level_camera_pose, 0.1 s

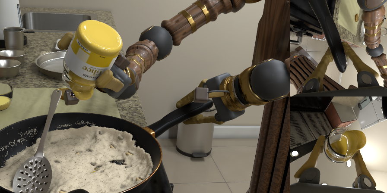R -80 177 600, -23 -46 -86, 73 50 -46, 73. L 112 328 781, -59 57 57, -42 -82 38, 18. Camera 415, 2 36 93, 100 -7 0
R480544400477454414573550454073 L528582445441557557458418538018

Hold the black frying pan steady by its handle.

R479544403476454414577545455064 L528582445441558557457418539000
